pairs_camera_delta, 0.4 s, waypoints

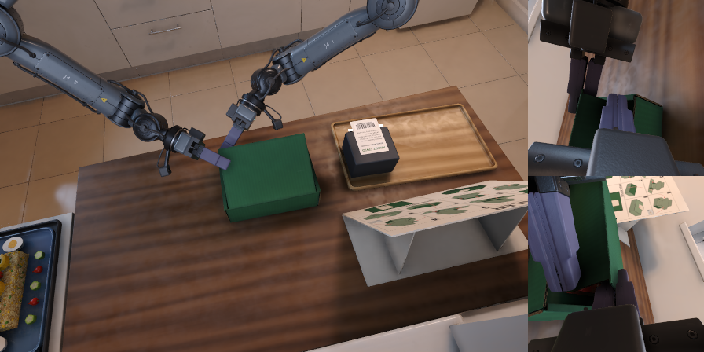R -100 -31 804, 90 45 2, 3 -2 -100, 7. L -103 -72 847, -52 85 5, -5 -9 99, 0. Base. Camera 1594, -7 -48 -87

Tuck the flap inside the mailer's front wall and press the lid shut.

R: position x=-1 y=-1 z=+15 rotation rx=-6.2 ry=+1.2 rz=-0.2 grip=-2 | L: position x=+0 y=-1 z=+14 rotation rx=+1.7 ry=-0.3 rz=-0.2 grip=+5 | base forward=+0 left=+0 turn_left=+0.0
